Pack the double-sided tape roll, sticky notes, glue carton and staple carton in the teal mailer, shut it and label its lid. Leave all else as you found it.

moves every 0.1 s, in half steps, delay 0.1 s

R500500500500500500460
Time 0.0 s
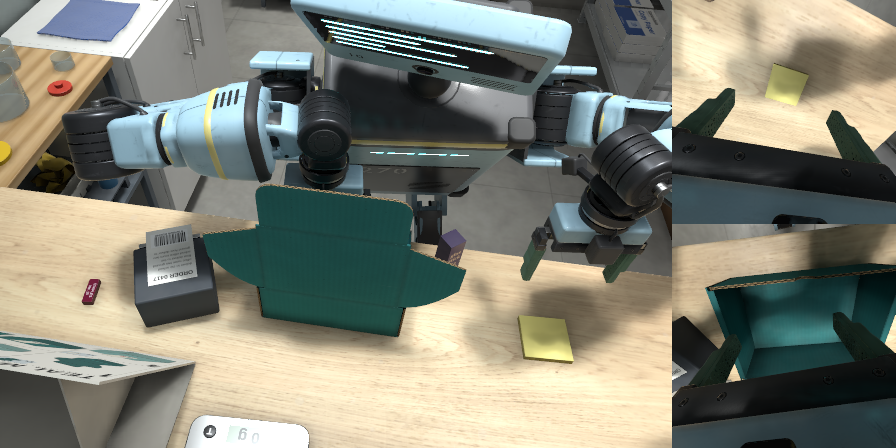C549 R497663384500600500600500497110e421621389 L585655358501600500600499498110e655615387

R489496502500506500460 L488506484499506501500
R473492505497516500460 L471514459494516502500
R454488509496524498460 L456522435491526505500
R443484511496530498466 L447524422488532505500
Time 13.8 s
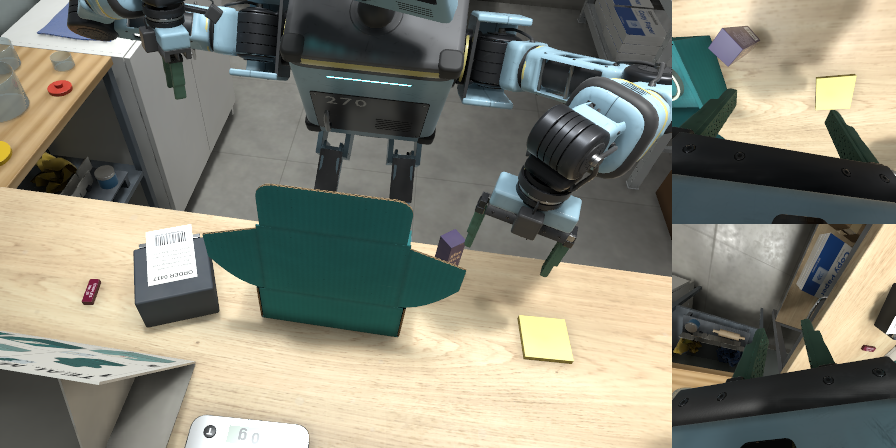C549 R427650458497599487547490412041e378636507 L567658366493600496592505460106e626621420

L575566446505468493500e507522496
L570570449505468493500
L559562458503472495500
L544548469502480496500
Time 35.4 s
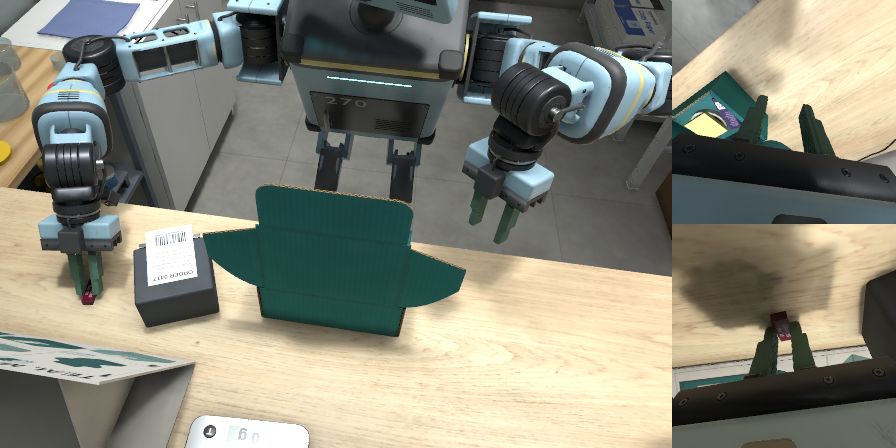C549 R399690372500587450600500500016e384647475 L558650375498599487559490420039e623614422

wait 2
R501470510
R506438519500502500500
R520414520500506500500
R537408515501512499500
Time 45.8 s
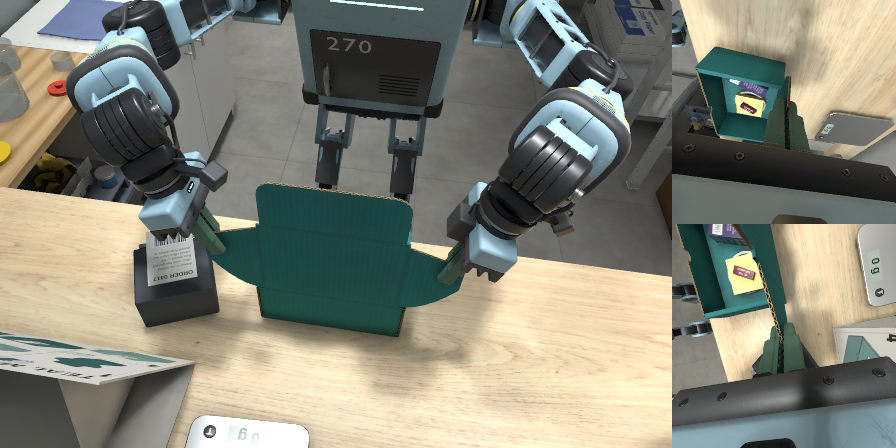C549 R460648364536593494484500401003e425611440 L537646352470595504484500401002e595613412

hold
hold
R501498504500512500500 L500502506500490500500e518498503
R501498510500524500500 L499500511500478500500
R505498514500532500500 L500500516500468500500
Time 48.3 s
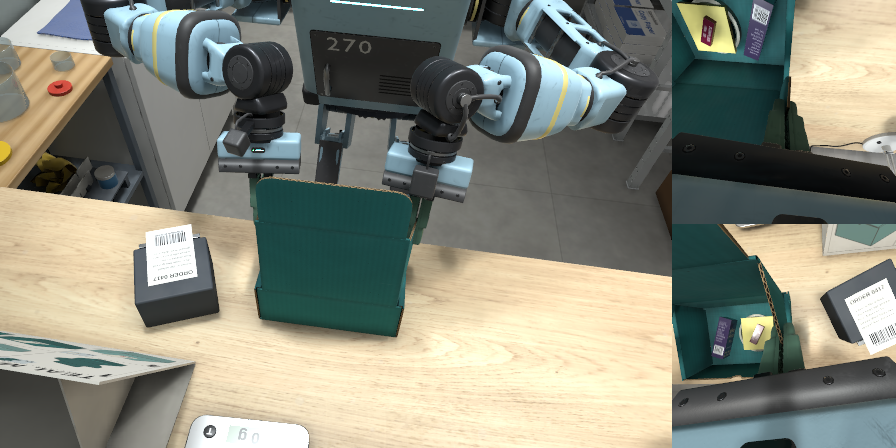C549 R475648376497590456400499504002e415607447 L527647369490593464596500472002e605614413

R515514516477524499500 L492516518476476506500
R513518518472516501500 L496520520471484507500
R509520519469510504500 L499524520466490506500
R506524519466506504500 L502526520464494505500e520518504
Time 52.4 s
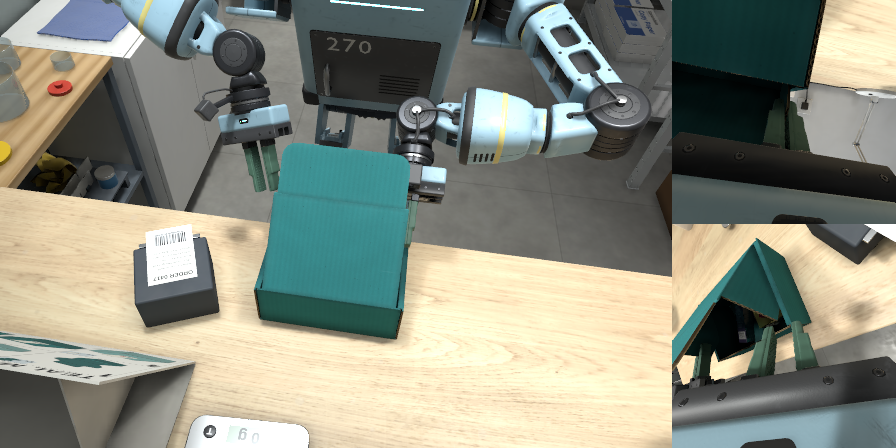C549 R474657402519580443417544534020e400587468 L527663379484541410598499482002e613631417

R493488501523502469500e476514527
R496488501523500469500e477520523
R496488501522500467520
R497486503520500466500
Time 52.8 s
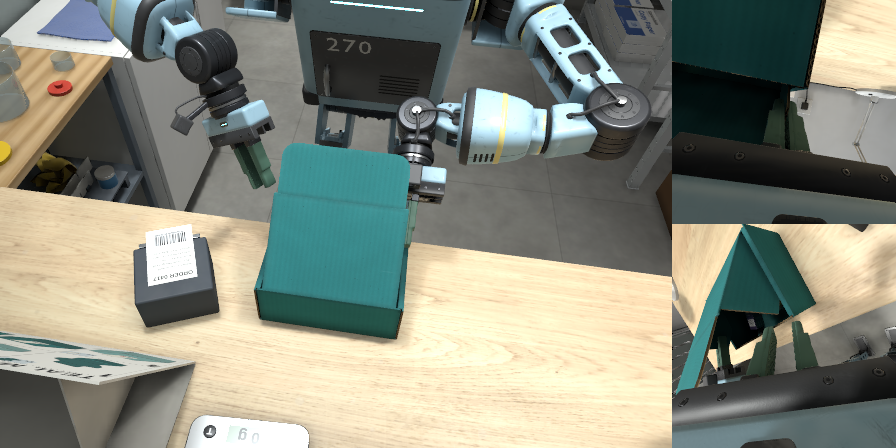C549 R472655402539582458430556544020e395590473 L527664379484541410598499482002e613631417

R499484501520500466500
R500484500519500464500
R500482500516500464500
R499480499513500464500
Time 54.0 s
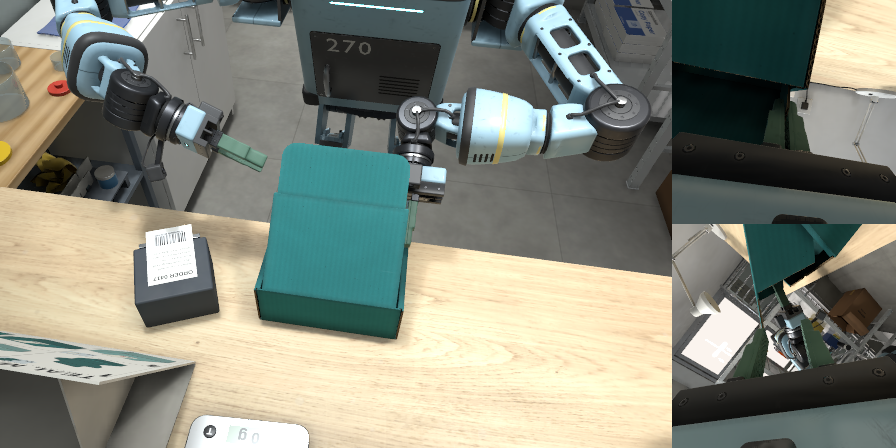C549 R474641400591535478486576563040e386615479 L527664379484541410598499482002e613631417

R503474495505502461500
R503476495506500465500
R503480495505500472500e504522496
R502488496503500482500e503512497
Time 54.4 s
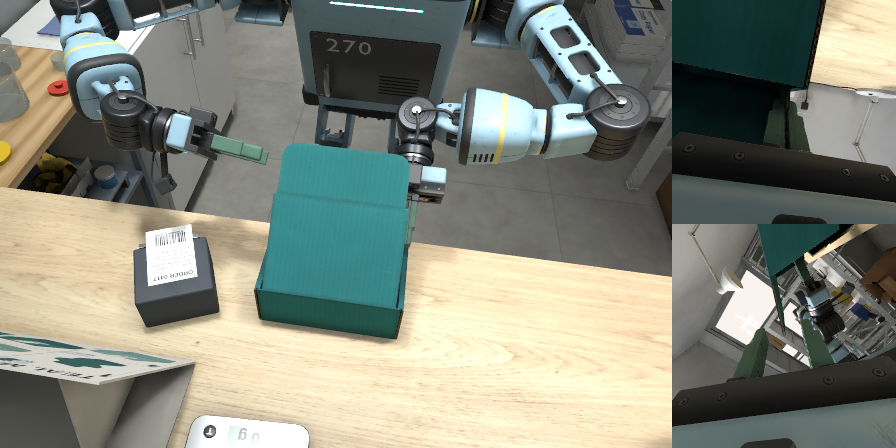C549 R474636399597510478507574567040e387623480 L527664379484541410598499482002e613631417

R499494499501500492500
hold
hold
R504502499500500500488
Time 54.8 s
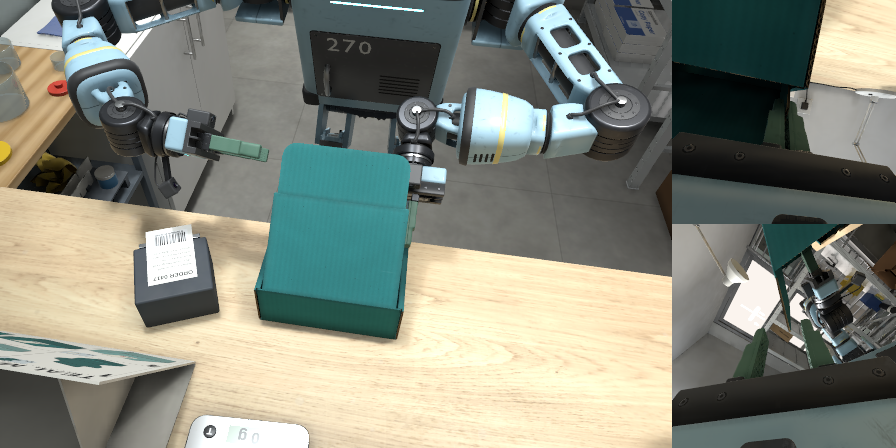C549 R474634399598505478511573567040e387625479 L527664379484541410598499482002e613631417

R523510493
R545516487497500500500
R555512486
R550506487
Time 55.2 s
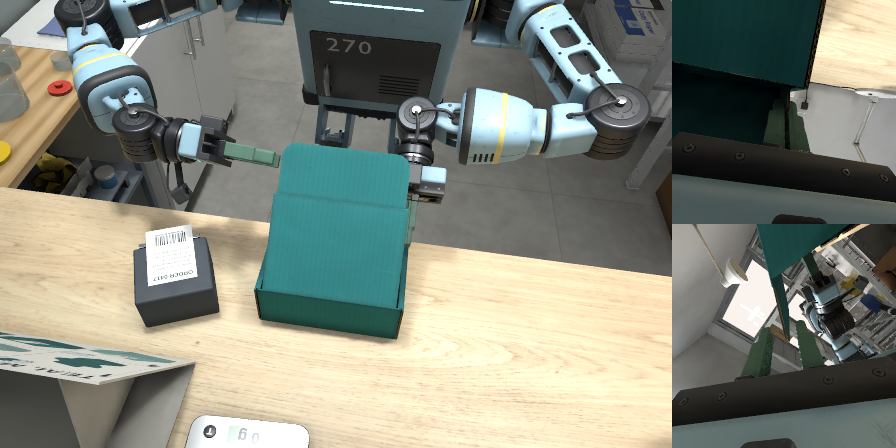C549 R481637397598504478511574566028e389626476 L527664379484541410598499482002e613631417

R529500493
hold
R500500500
R500500500499500501472
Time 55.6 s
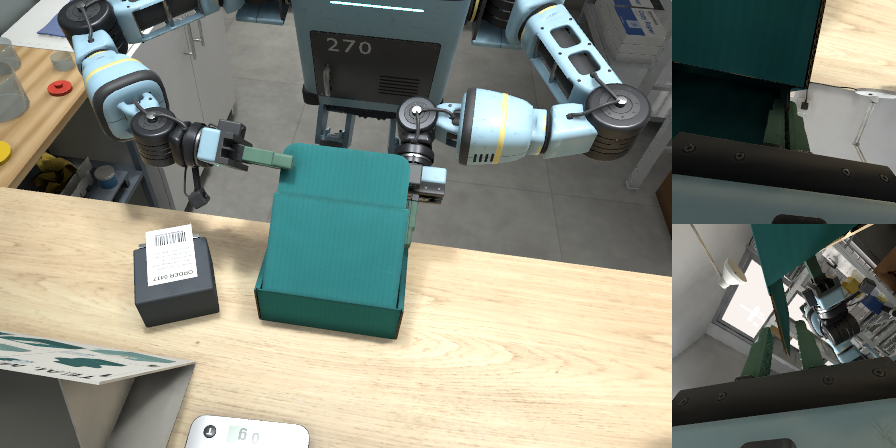C549 R486637396598504478511574566028e391627472 L527664379484541410598499482002e613631417

hold
hold
hold
hold
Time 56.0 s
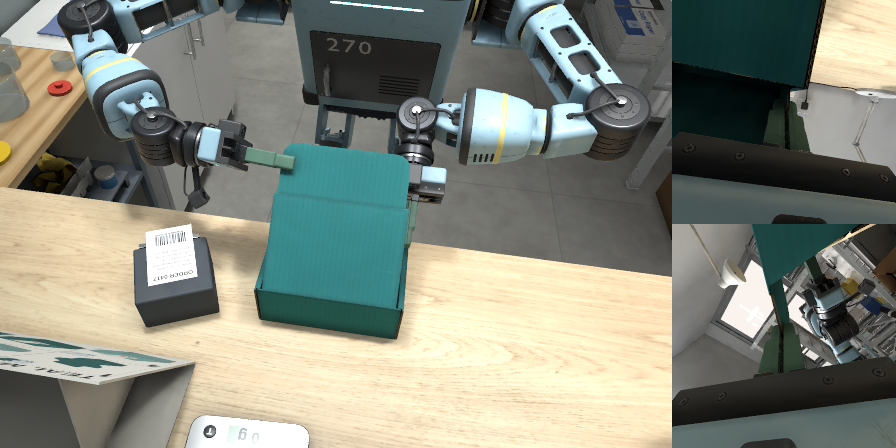C549 R486637396598505478511575566003e391627472 L527664379484541410598499482002e613631417

hold
L500500500499498499518
hold
hold
hold
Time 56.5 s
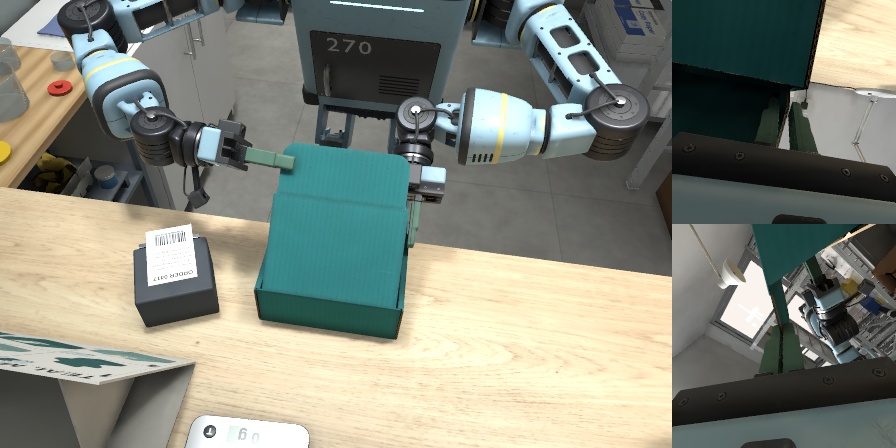C549 R486637396598505479510575566002e391627472 L527663379485541410598499483020e612631417

L502492514
L507480542
L511474557e500490500
L509474559e495488497
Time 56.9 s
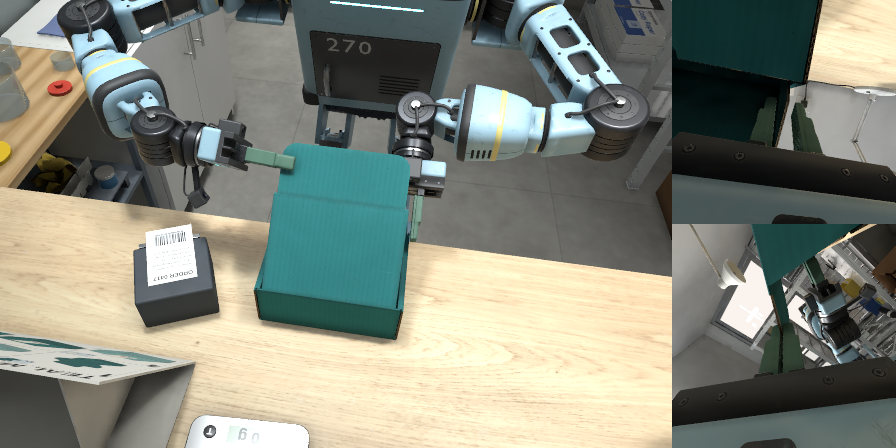C549 R486637396598505478510575566002e391627472 L528662383485541410598499483020e612631417

L523478541506500500500e517486504
L552488513516500500500e558484518
L575490482526500499540e591470534
L579490457534500499540e601462544
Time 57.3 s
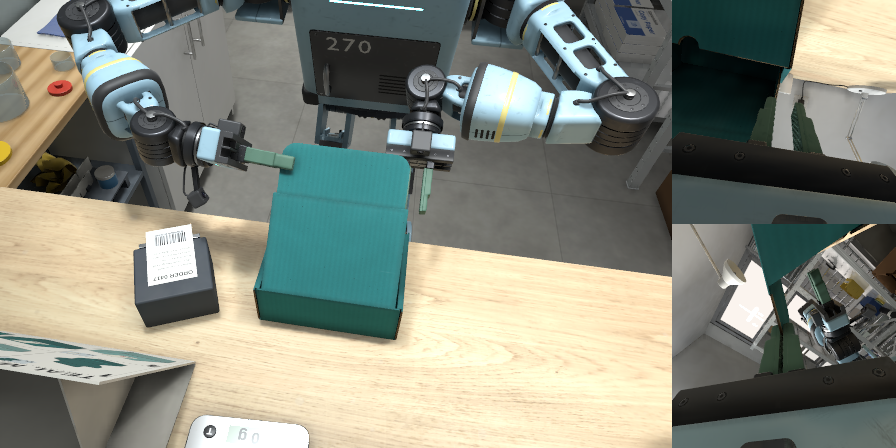C549 R486637396597505478511575566002e391627472 L534657391484545412598499482020e617628418

L559484434535502504540e580458542
L528482414534506505540e540464524
L503478401531508505538e508470503
L492476398529508506500
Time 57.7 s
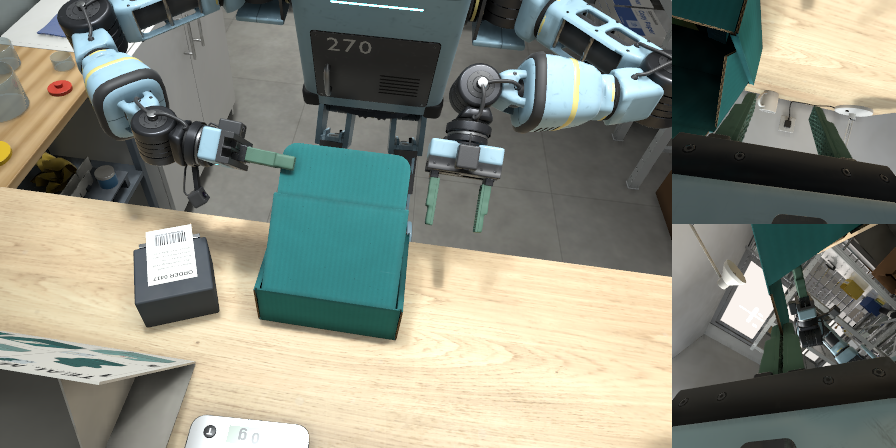C549 R486637396597505478511575566002e391627472 L546654378482565426598505481072e633620426

L480482405531510508500
L465490416534514508500
L450500435532518506500
L436510458531522508500
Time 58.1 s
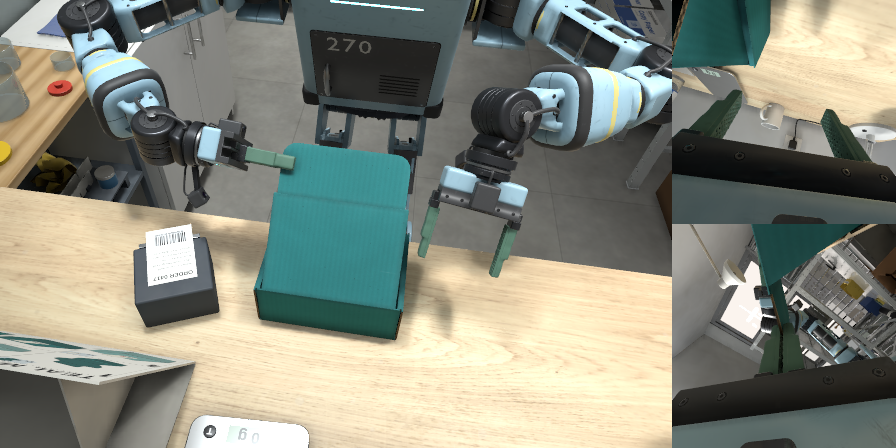C549 R486637396597505478511575566002e391627472 L542650358474579445596515476095e626616421

L426520480528526510500
L419528497525526510500
L417530506525528510500e425514478
L416532511526528509500
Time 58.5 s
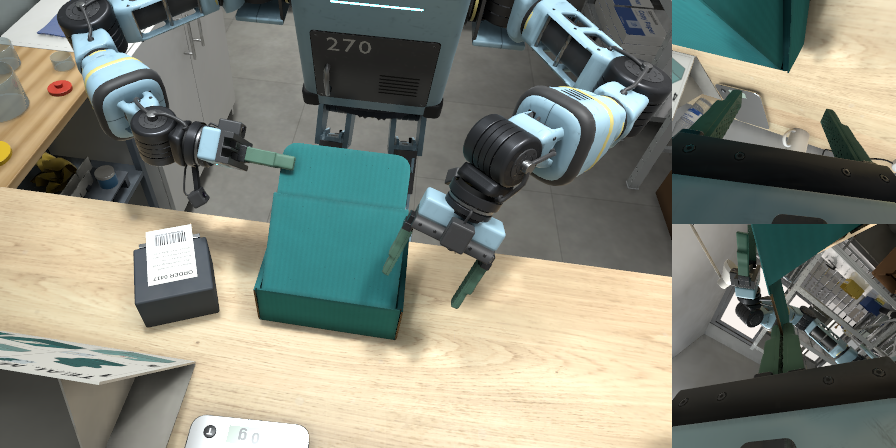C549 R486637396597505478511575566002e391627472 L527654352461586469589527463095e611618415

L416530511524528508500
L414530512524528508500
L424528511522526510500
L436522509518520508500
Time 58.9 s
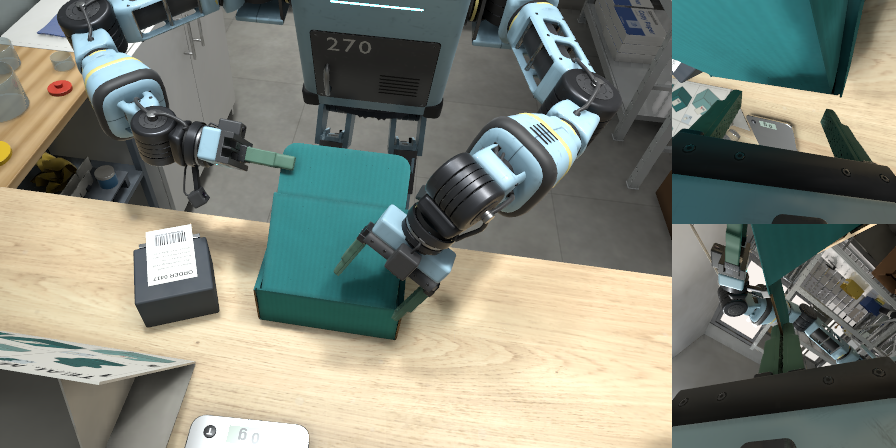C549 R486637396597505478511575566002e391627472 L509660354451587495578541452095e591622412

L458516507512514505500
L481506503
hold
R500502500
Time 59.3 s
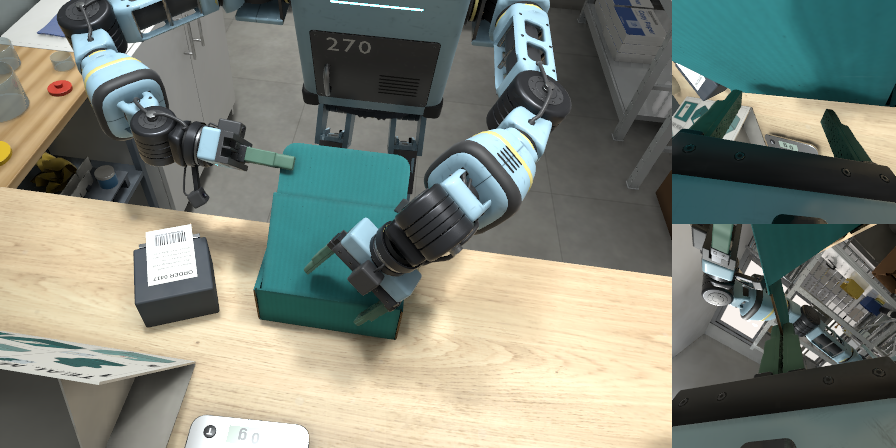C549 R486637396598505478511575566002e391627472 L499663356448585509570549448095e575623412

hold
hold
hold
hold
hold
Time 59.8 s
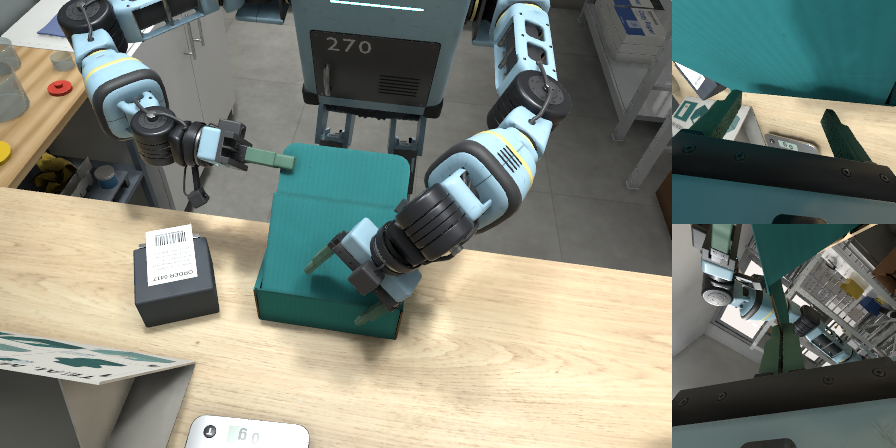C549 R486637396597505478511575565002e391627472 L499663356448585509570549448095e576623412

R500506503497500500500 L502504506
R501510507492500499500 L505508514
R501512507486502502500 L505512514500498500500
R500510506480500502500 L502512509
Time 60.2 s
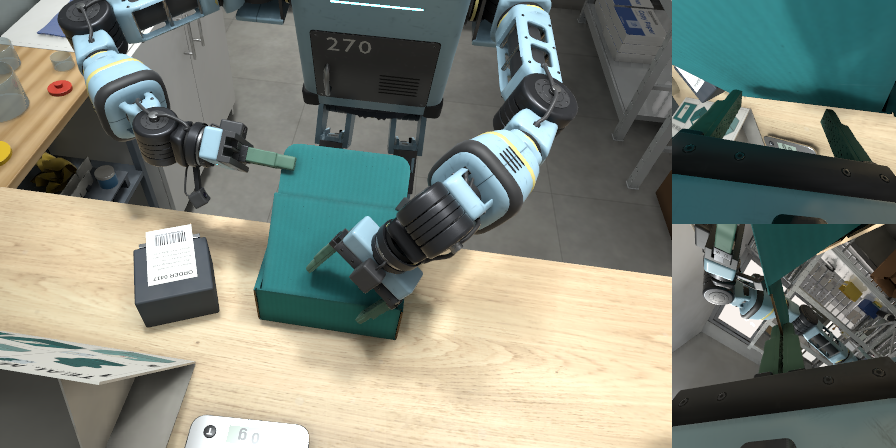C549 R486638397597505478510578562002e391627473 L500664358448585508570549448095e578624412

R500510506471500504500 L500508506
R500512506466500504500
R500514506461500505500 L500500500
R500514506461500505500
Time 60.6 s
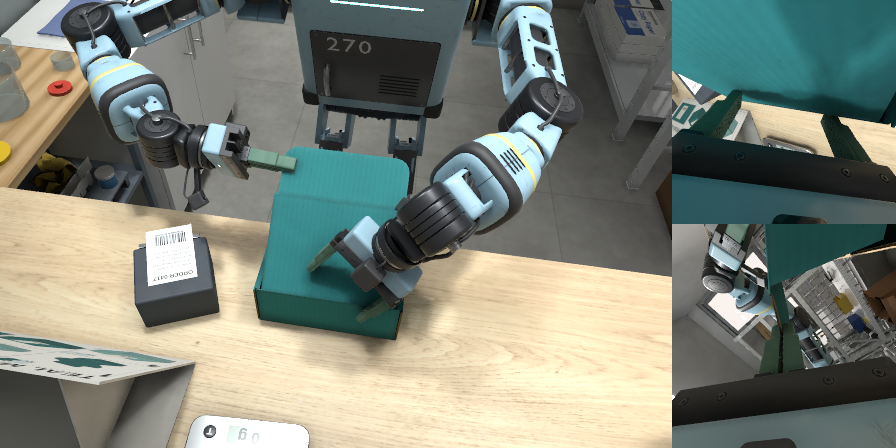C549 R487640398597504477507589545002e391631474 L500666359448585508571549449095e581626412

R500514503461502505500
R500514503461502505500
R499514501460502506500
R500516500461500508500
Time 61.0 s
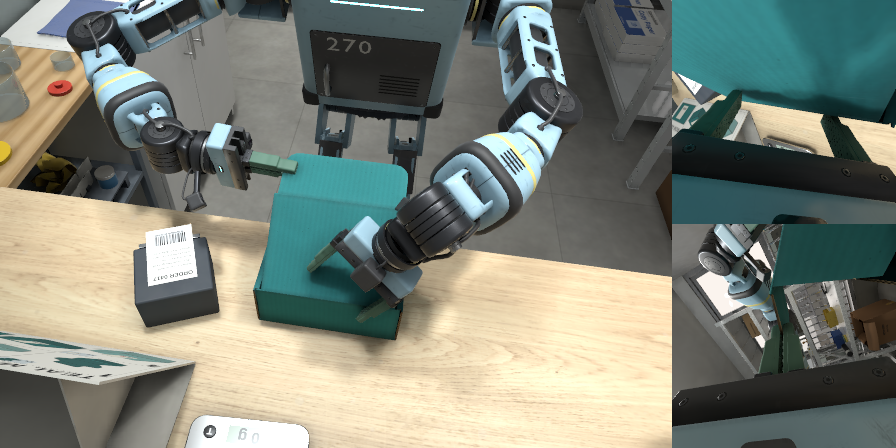C549 R487644399597501477503598518002e391636476 L500666359447585508571549449095e581625412

R499514499463502506500e504516502
R499516499461502505500
R499516499461502505500
R500514497463502506500
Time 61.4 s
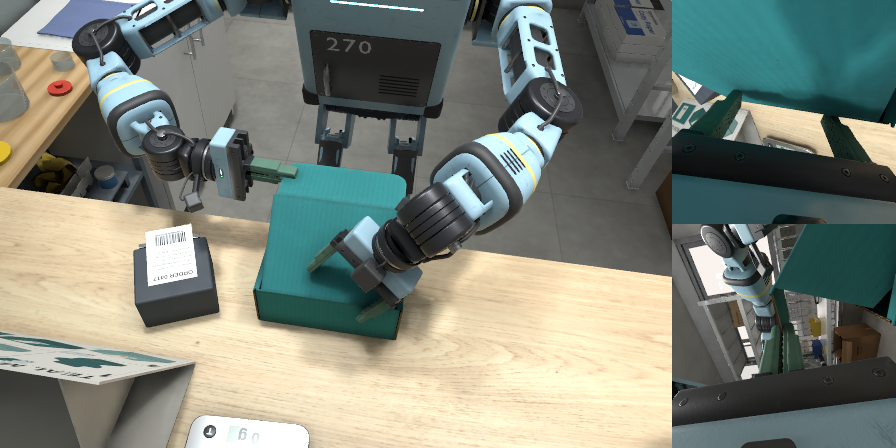C549 R487646399597500477499600494002e392640477 L500666359447585508571549448095e581626412

R499514496463502506500
R499514496460502506500
R498514494460502506500
R499514493463502506500
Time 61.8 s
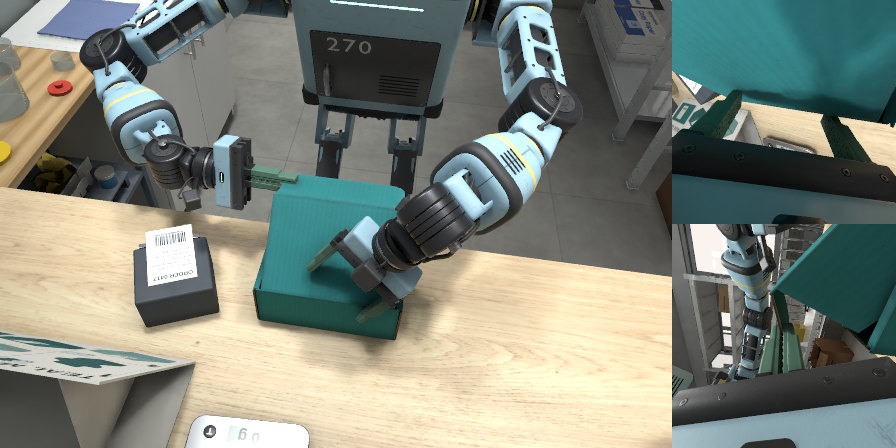C549 R486650399597498477494593463002e394645477 L500666359447585508571549448095e581626412

R498514491463502506500
R498512491463502506500
R499512490461502505500
R499512490461500505500
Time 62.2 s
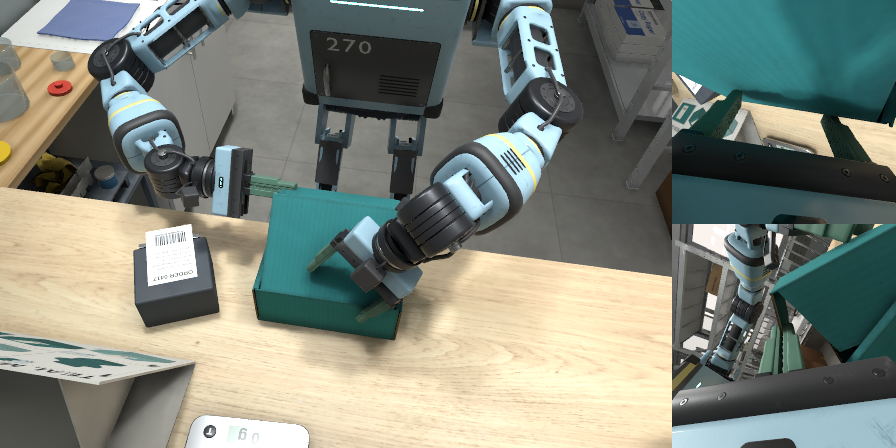C549 R486653397597496478489579439002e396650477 L500666359447585508571549449095e581626412

R498510489463500506500
R498508489464502505500
R499506493477502504500
hold
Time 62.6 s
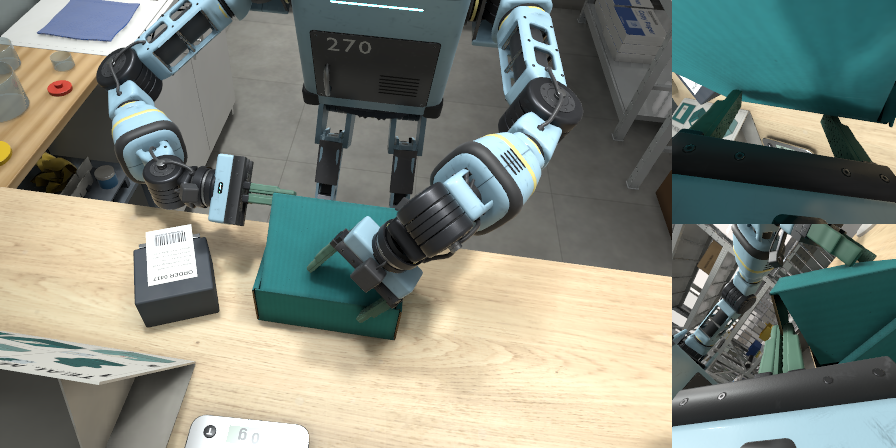C549 R486655395598495479487560421002e399655476 L500666359447585508571549449095e581626412

hold
R501496504503500497510
R502494509506500498518
hold
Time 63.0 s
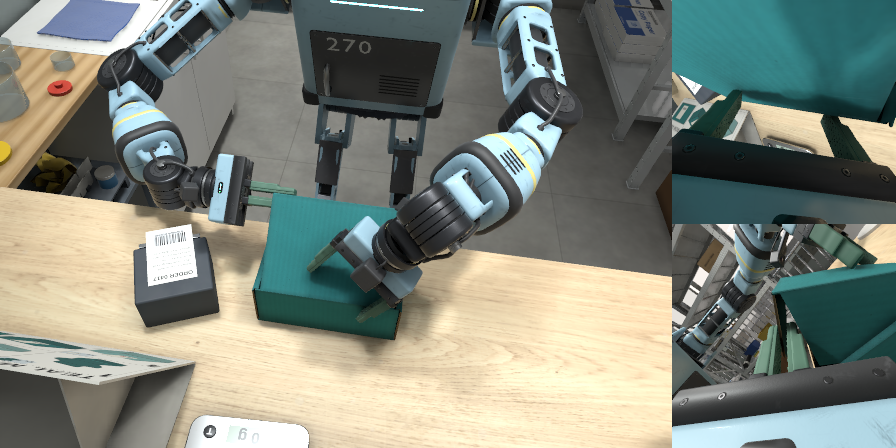C549 R486654395598494479487560421016e399655476 L500666359447585508571549449095e581626412

R500498503503500500520
R498486510
R493474517
R478470520e475476520
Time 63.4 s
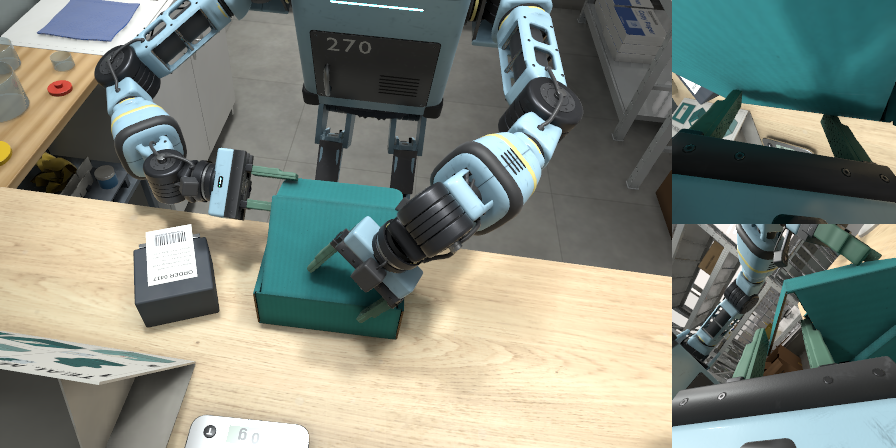C549 R486652397598495479487562422040e398654477 L500666359447585508571549449095e581625412

R459474520
R452484516
R458488513499500501460
R474480513499506508500
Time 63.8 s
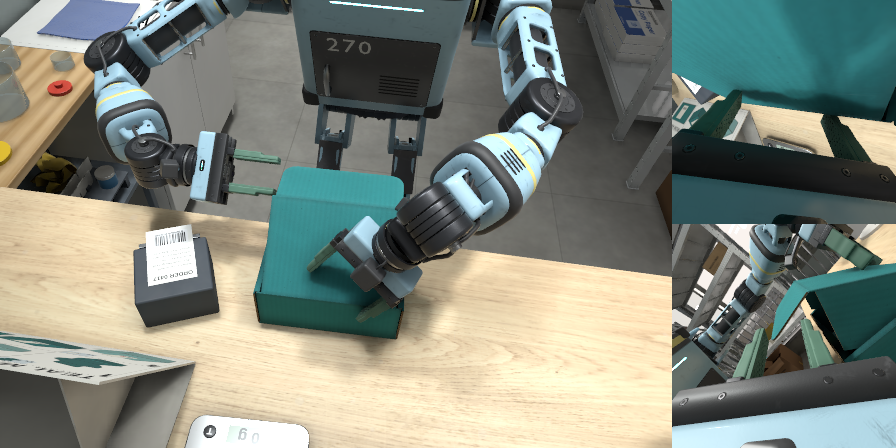C549 R477648401598495479487562422040e393650482 L500666359447585508571549449095e581626412

R492468515502514517500
R519466512504518526500
R545470506504518529500
R576482492501518526500
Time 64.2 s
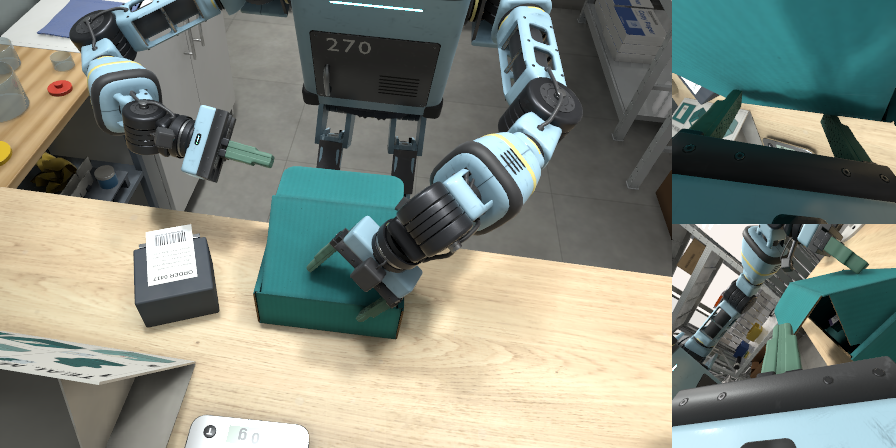C549 R477642403595506471473560425000e387641487 L500666359447585508571549449095e581626412

R596494482502516520500
R590500481502512517500
R570504486501508513500
R540520491501504507500
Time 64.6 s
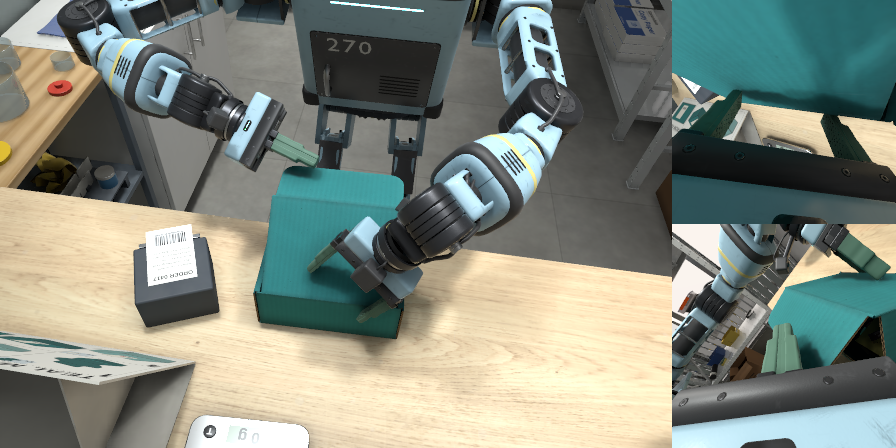C549 R494640401589522461456555430000e389628475 L500666359447585508571549449095e581626412

R512540495
R498550491
R495550488
R496548480
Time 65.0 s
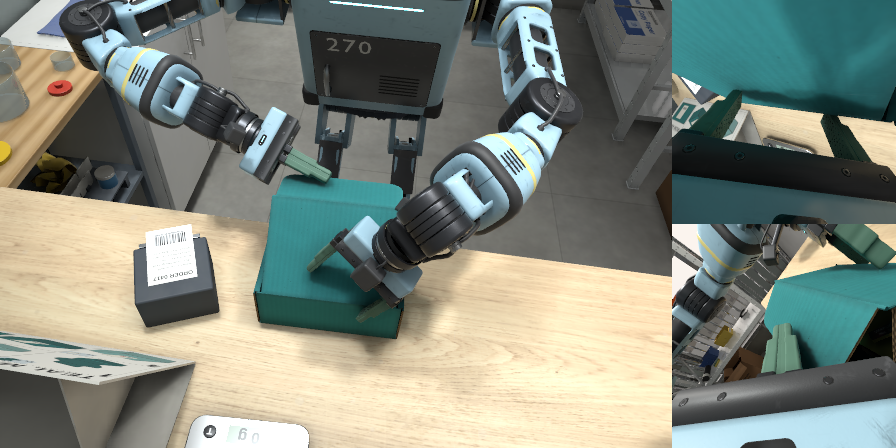C549 R499648399588524459453554431000e392628471 L500666359447585508571549449095e581626412

R495544473
R493536468
R494528466
R496516474
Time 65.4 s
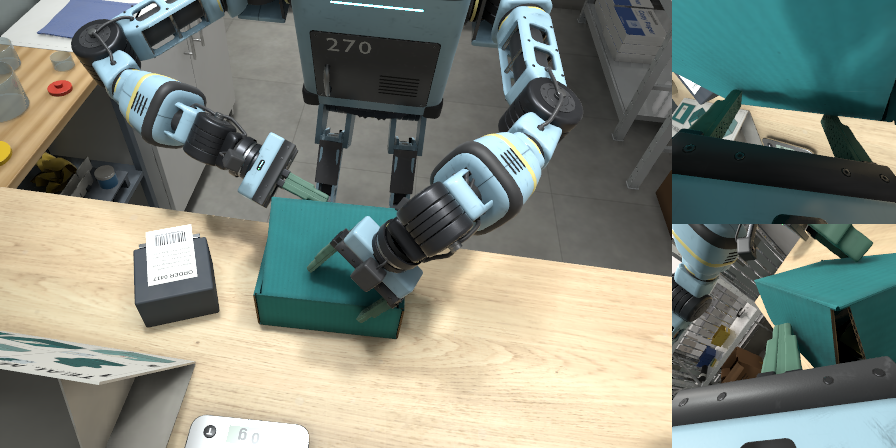C549 R498656394588524459453554430000e395637470 L500666359448585508571548448095e581626412

hold
hold
hold
R494514500501496501500 L499504501500504500500
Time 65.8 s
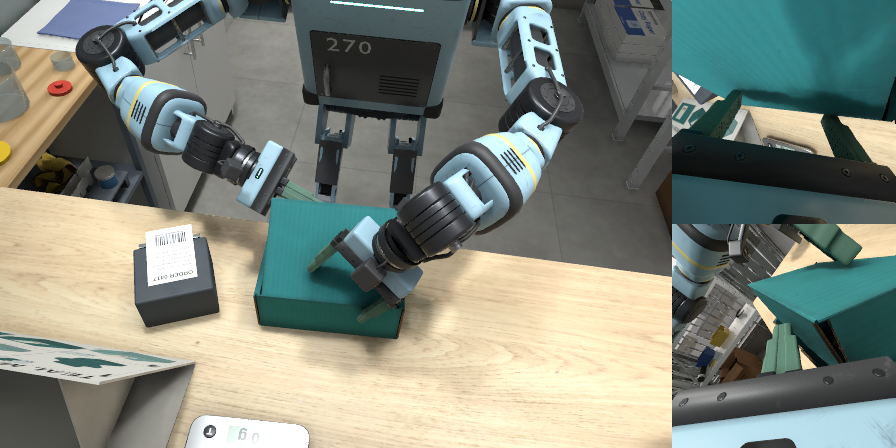C549 R498657391588524459453554430000e396639469 L500666359448585508571548448095e581626412

R490524501500490500500 L499506501499506501500
R493526501500492500500 L497508503499504501500
R497520500 L497508503500504500500
R501516501 L498508504500504500500
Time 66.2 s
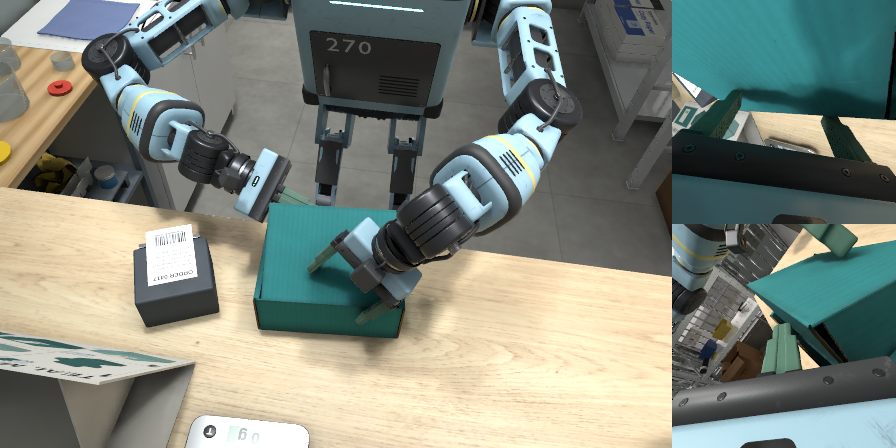C549 R497661392590524464457554428000e397644470 L500667359448585508569548445095e581626412

R500518503 L498508504499504501500
R500516503 L498508504
R500514500 L500508503500502500500
R500510500 L500508503
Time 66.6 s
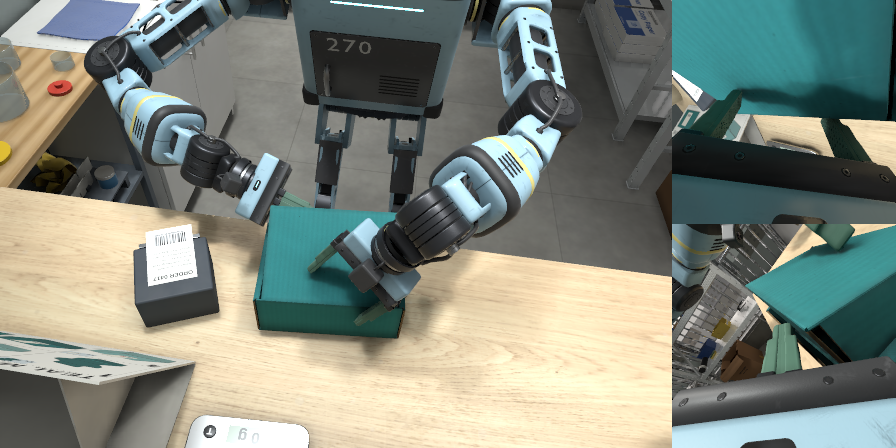C549 R497665393590524464457554428000e397646471 L500668359447585508567547442095e581627412

hold
hold
L500504503
R496498501
R482494522503498500500 L500506503500502500500
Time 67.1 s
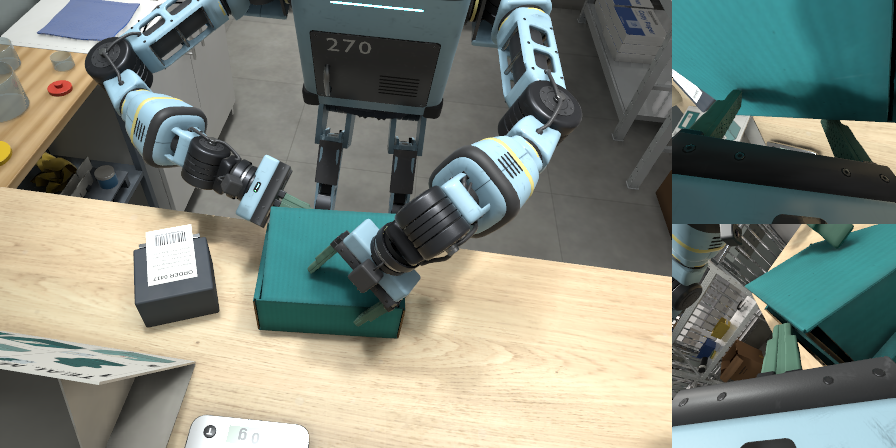C549 R497666393590524464457554428000e398647471 L500668359448585508567547442095e581627412

R464486540506498498500 L499510501e499496501
R449480539515504492500 L500512500
R443478526523512487500 L500512500499502499500
R443478514529516485500 L500514500499504499500
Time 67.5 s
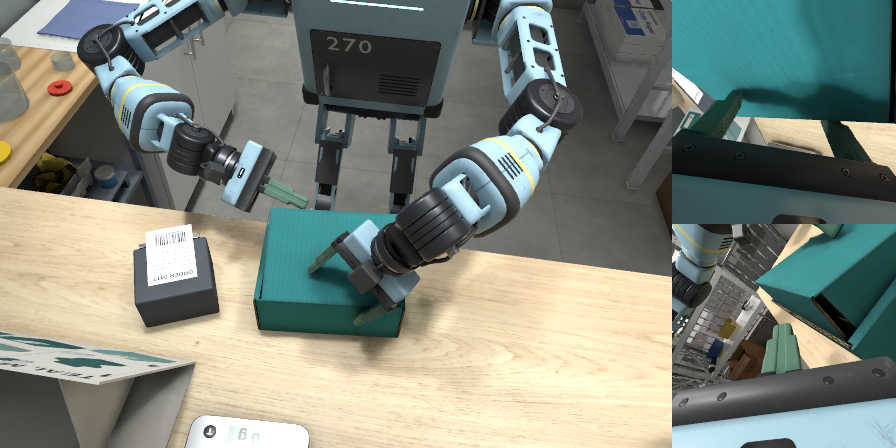C549 R490663400590524465458559431000e392644479 L500668359447584508566547441095e581626412

R444478509529516485500 L499508499
R446480508526516485500 L500480497
R443484508526518485500 L499448499497500497460
R442486506529518485500e479470540 L499426508499494496460
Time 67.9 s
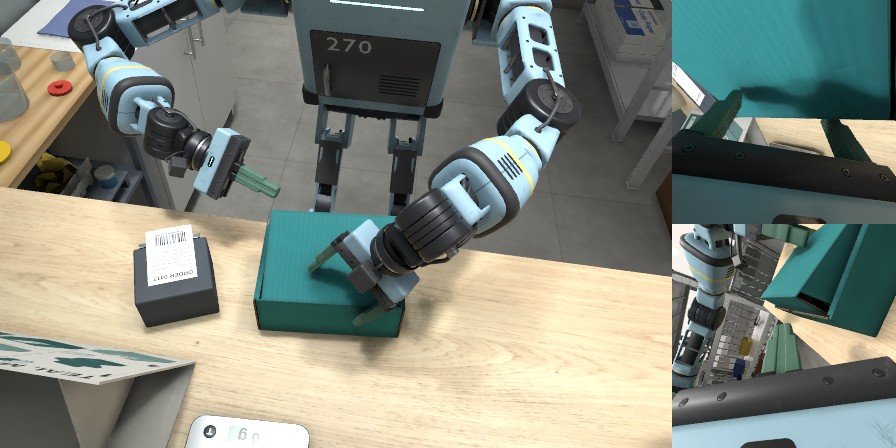C549 R476658402588522458458578453000e387639488 L500666359447585509565547440095e580626412

R442490506529516485528e482470537 L500434524502488490460
R440496505526516485500 L502454541505482488460
R438500502526518485500 L500474554507476483460
R436502500528518486500 L501484561508472482460
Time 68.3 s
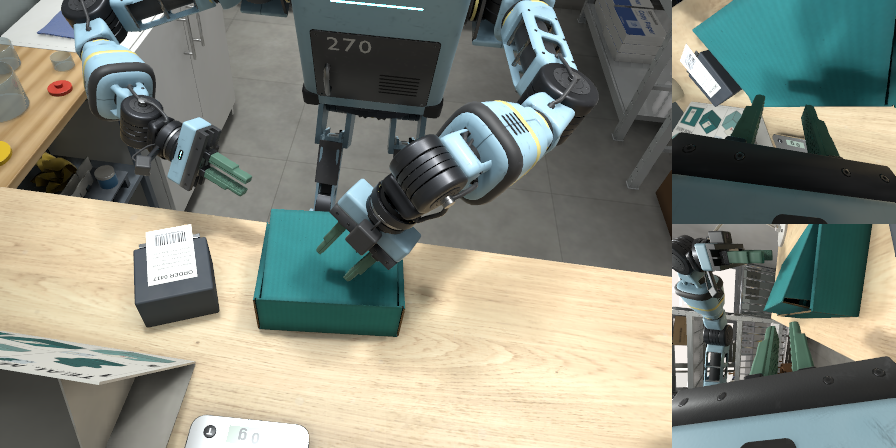C549 R463657403584522451463590477022e383634497 L500654366453588505574543448038e584619411

R436504500528518486500 L499486562508474482469e518472500
R435508502528518486500 L501496558507478483500
R433510500528518486500 L501512550505482488500
R435510499528518486500 L501528537
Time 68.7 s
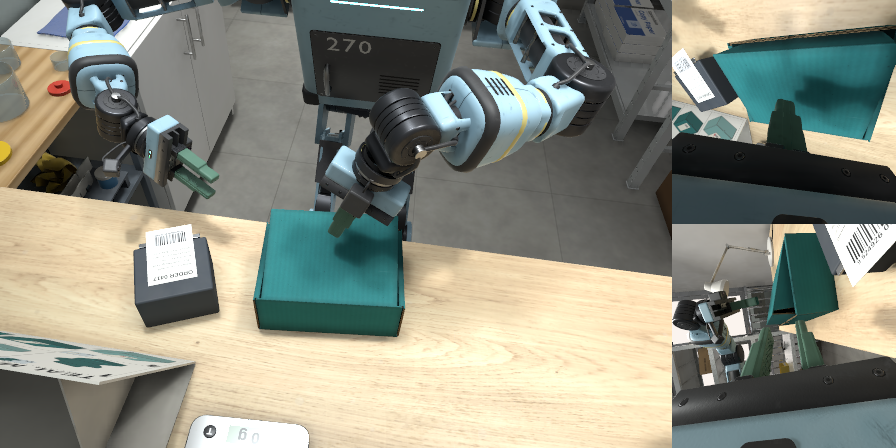C549 R450658404580524445471596501028e380630504 L500653379464593502587534465000e588614411

R435512499528518486500 L501540526503498497500
R435514499528518486500 L502542517501500499500
R435512499526518485500 L499536511
R443510499522516489500 L499534508
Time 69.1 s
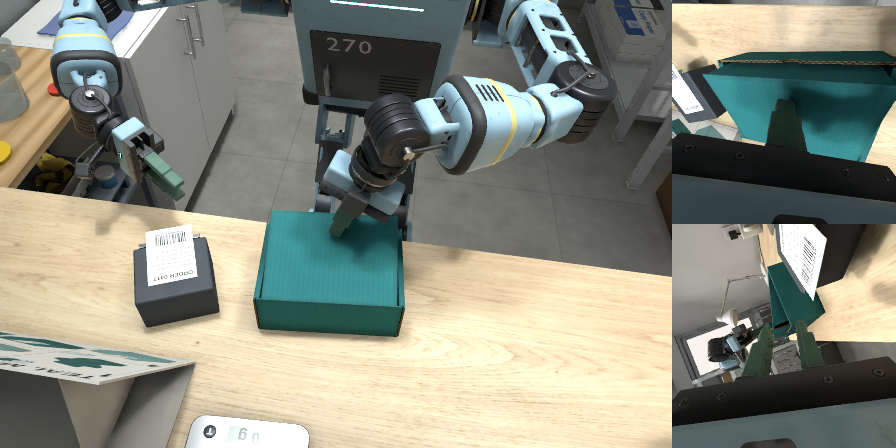C549 R435660403574528440483596524028e379626509 L500660384466594502589533467000e591617411

R456508499517512493500 L500534506
R477504499509506495500 L500532503
R492502499503502497500 L500530503
L500520503
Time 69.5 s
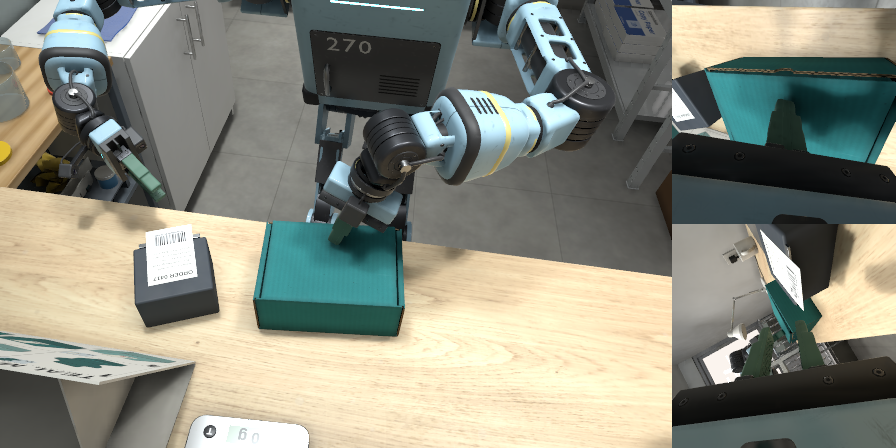C549 R428661403572530437491593535028e379625511 L500666385466594502589533467000e592621412

R500500500
hold
hold
R505518493493500498500 L499474501
R509536484483500496490 L500448500500498500525e499466499
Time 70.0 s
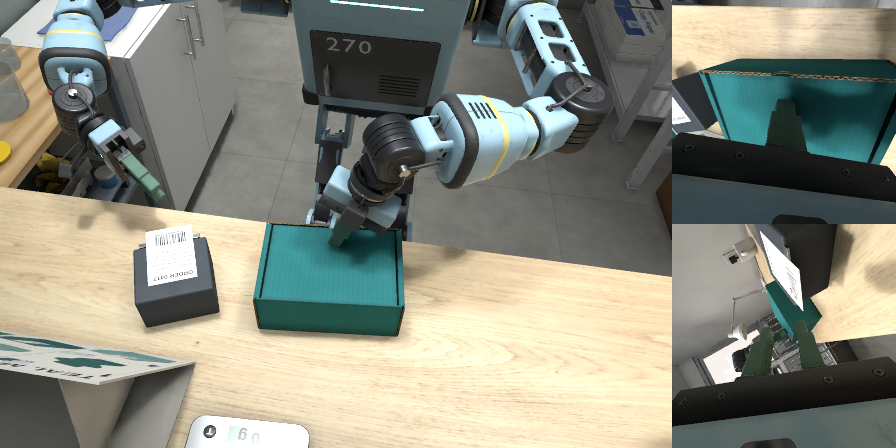C549 R428662403572531437491593535028e379625511 L500668385466594502589533467000e592623412

R511546479479500494500 L516436485495494494500
R513544478480500496500 L537442470491492487500
R511532474486500496500 L558456454488492481500
R510516469 L573470443486492478500
